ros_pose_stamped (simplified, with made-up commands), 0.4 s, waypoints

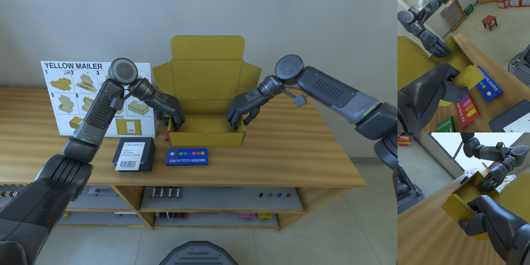R 494 -144 141, -1 8 -100, -19 98 8, 3, tips 16 42 122, 21 61 125, 4 58 124, -12 55 119, -28 58 109. L 489 94 140, -1 -6 -100, 13 99 -6, 3, tips 15 -42 121, 18 -60 125, 4 -59 123, -12 -58 120, -28 -59 109. Base. Head 0 47. Camera 90 -1 571, 66 0 -75, 0 -100 0
right_pose: {position: {x: 0.4943, y: -0.1442, z: 0.1406}, orientation: {x: 0.098, y: -0.994, z: -0.039, w: 0.003}}
right_gripper: {position: 0.0027}
right_thumb: {thumb_x: 0.0160, thumb_y: 0.0415, thumb_z: 0.1216}
right_index: {index_x: 0.0210, index_y: 0.0605, index_z: 0.1247}
right_middle: {middle_x: 0.0039, middle_y: 0.0579, middle_z: 0.1240}
right_ring: {ring_x: -0.0123, ring_y: 0.0552, ring_z: 0.1191}
right_little: {little_x: -0.0280, little_y: 0.0579, little_z: 0.1091}
left_pose: {position: {x: 0.4891, y: 0.0944, z: 0.1399}, orientation: {x: -0.063, y: -0.997, z: 0.032, w: 0.002}}
left_gripper: {position: 0.0028}
left_thumb: {thumb_x: 0.0151, thumb_y: -0.0420, thumb_z: 0.1214}
left_index: {index_x: 0.0184, index_y: -0.0604, index_z: 0.1247}
left_middle: {middle_x: 0.0044, middle_y: -0.0593, middle_z: 0.1232}
left_ring: {ring_x: -0.0121, ring_y: -0.0583, ring_z: 0.1203}
left_little: {little_x: -0.0278, little_y: -0.0592, little_z: 0.1090}
base: {forward: 0.0000, left: 0.0000, turn_left: 0.000}
head: {pan: 0.000, tilt: 0.820}

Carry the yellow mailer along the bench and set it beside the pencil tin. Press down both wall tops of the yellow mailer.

right_pose: {position: {x: 0.4939, y: -0.1467, z: 0.1414}, orientation: {x: 0.098, y: -0.994, z: -0.038, w: 0.002}}
right_gripper: {position: 0.0000}
right_thumb: {thumb_x: 0.0168, thumb_y: 0.0681, thumb_z: 0.1074}
right_index: {index_x: 0.0195, index_y: 0.0324, index_z: 0.1097}
right_middle: {middle_x: 0.0052, middle_y: 0.0475, middle_z: 0.1187}
right_ring: {ring_x: -0.0118, ring_y: 0.0512, ring_z: 0.1171}
right_little: {little_x: -0.0279, little_y: 0.0579, little_z: 0.1092}
left_pose: {position: {x: 0.4890, y: 0.0951, z: 0.1408}, orientation: {x: -0.061, y: -0.998, z: 0.033, w: 0.001}}
left_gripper: {position: 0.0000}
left_thumb: {thumb_x: 0.0168, thumb_y: -0.0675, thumb_z: 0.1082}
left_index: {index_x: 0.0198, index_y: -0.0393, index_z: 0.1156}
left_middle: {middle_x: 0.0049, middle_y: -0.0455, middle_z: 0.1154}
left_ring: {ring_x: -0.0114, ring_y: -0.0543, ring_z: 0.1192}
left_little: {little_x: -0.0277, little_y: -0.0591, little_z: 0.1090}
base: {forward: 0.0131, left: -0.0832, turn_left: 0.002}
